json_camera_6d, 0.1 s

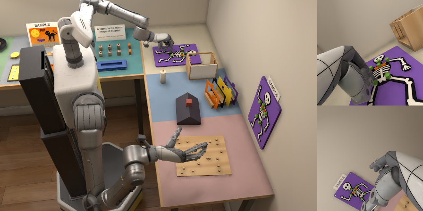R 125 121 1146, 68 -56 47, 73 51 -45, 104, tips 9 -10 133, 25 112 135, 7 113 135, -11 113 131. L 75 -356 1917, 45 58 68, -87 46 18, 0, tips 22 -47 87, 19 -53 133, 6 -47 81, -11 -43 71. Base. Camera 1233, 0 -66 -75
{"right": {"position": [0.125, 0.121, 1.146], "rotation": [-0.018, -0.650, -0.760, 0.732, 0.509, -0.453], "gripper": 0.104, "thumb": [0.009, -0.010, 0.133], "index": [0.025, 0.112, 0.135], "middle": [0.007, 0.113, 0.135], "ring": [-0.011, 0.113, 0.131]}, "left": {"position": [0.075, -0.356, 1.917], "rotation": [0.204, 0.676, -0.708, -0.871, 0.455, 0.184], "gripper": 0.000, "thumb": [0.022, -0.047, 0.087], "index": [0.019, -0.053, 0.133], "middle": [0.006, -0.047, 0.081], "ring": [-0.011, -0.043, 0.071]}, "base": [0.000, 0.000, 0.000]}

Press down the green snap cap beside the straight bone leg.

{"right": {"position": [0.124, 0.121, 1.146], "rotation": [-0.020, -0.649, -0.761, 0.732, 0.509, -0.453], "gripper": 0.104, "thumb": [0.009, -0.010, 0.133], "index": [0.025, 0.112, 0.135], "middle": [0.007, 0.113, 0.135], "ring": [-0.011, 0.113, 0.131]}, "left": {"position": [0.074, -0.359, 1.915], "rotation": [0.204, 0.676, -0.708, -0.872, 0.454, 0.183], "gripper": 0.000, "thumb": [0.022, -0.047, 0.086], "index": [0.019, -0.046, 0.129], "middle": [0.006, -0.047, 0.081], "ring": [-0.011, -0.043, 0.072]}, "base": [0.000, 0.000, 0.000]}
